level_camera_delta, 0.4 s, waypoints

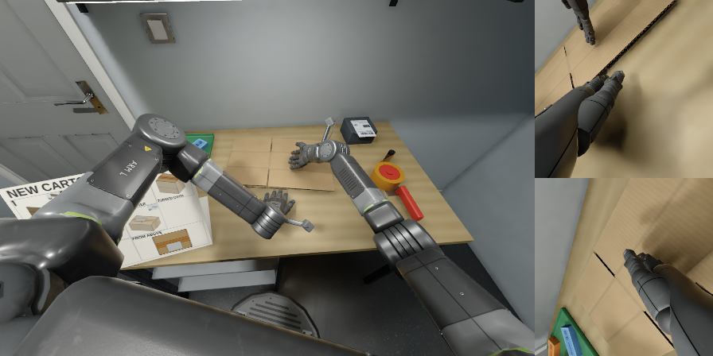R 52 532 558, -93 16 34, 32 82 48, 30, tips 55 104 74, 27 143 97, 5 153 102, -14 142 100, -40 123 85. L 38 653 326, 0 100 0, -21 0 -98, 29, tips 55 -104 74, 27 -144 97, 4 -153 102, -17 -146 97, -40 -123 85. Base. Head 14 52. Camera 644, 0 79 62, 100 0 0

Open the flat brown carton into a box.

R500512498499500501501t501500500i500500500m499501499r496503497l500500500 L500501500500500500501t500500500i500500500m500500499r500500501l500500500 B500500500
